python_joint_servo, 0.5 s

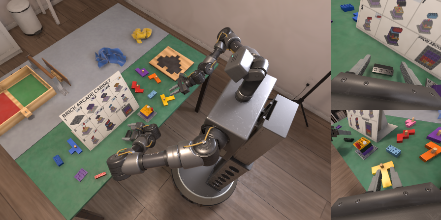R joints 65 49 -116 126 12 -39 -114, 458 -132 69, 57 57 -59, 71 -70 0, 25. L joints 70 40 -122 119 11 -89 -66, 530 264 55, 79 23 -57, 28 -96 0, 83. Torso joints 715. Base. Camera 67 609 1297, 25 -43 -87, -84 -55 3
right.servo_j([1.130, 0.861, -2.028, 2.195, 0.204, -0.680, -1.991])
right.gripper.move(0.025)
left.servo_j([1.219, 0.702, -2.137, 2.076, 0.189, -1.550, -1.155])
left.gripper.move(0.083)
torso.move(0.715)
base.move(0.000, 0.000, 0.000)

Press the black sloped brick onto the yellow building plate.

right.servo_j([1.328, 1.168, -2.131, 2.102, -0.074, -0.119, -2.069])
left.servo_j([1.217, 0.703, -2.133, 2.077, 0.189, -1.549, -1.159])
